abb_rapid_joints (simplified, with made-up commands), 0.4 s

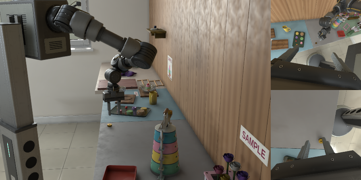R joints 52 50 -95 123 -73 -39 98, 296 -297 102, -1 0 -100, -87 49 0, 42. L joints 131 22 -101 144 -35 -3 -33, 323 -10 532, 11 -61 -78, -96 -27 8, 110. Torso joints 927. Base. Camera -706 -1345 659, 72 64 -28, 66 -75 -2
T_ROB_R: MoveAbsJ [51.9,49.6,-95.3,123.1,-72.6,-38.8,98.1], v10, fine, tool0;
T_ROB_R: g_MoveTo 41.6;
T_ROB_L: MoveAbsJ [130.8,22.2,-101.2,143.7,-34.9,-2.9,-32.8], v10, fine, tool0;
T_ROB_L: g_MoveTo 110.0;
Set_torso [927.4];
Set_base [0.0,0.0,0.0];

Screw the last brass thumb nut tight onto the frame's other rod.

T_ROB_R: MoveAbsJ [52.6,39.8,-100.4,116.6,-69.7,-40.8,92.6], v200, fine, tool0;
T_ROB_L: MoveAbsJ [130.8,22.0,-101.1,143.7,-34.8,-2.9,-32.6], v10, fine, tool0;
